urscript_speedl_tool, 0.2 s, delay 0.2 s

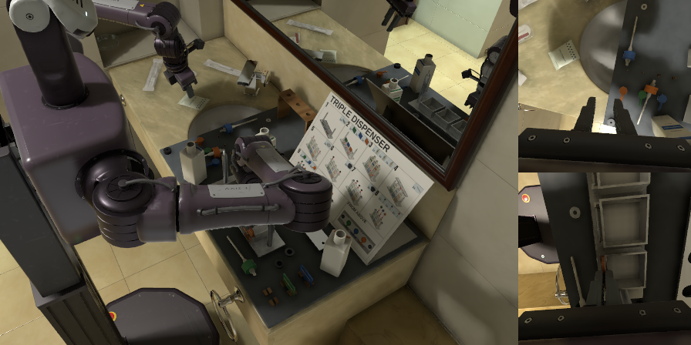R -19 1005 733, 0 100 0, 87 0 50, 3. L -218 854 1143, 11 95 28, 58 17 -79, 27. Base. Camera 1080, 1 73 68, 100 -1 0

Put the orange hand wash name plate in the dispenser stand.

speedl(in_tool([-0.003, 0.003, 0.003, -0.02, 0.03, 0.00]), a=5) # right
rq_move(223) # right
speedl(in_tool([0.000, 0.000, 0.000, 0.00, 0.00, 0.00]), a=5) # left
rq_move(193) # left
set_base([0.000, 0.000, 0.00])
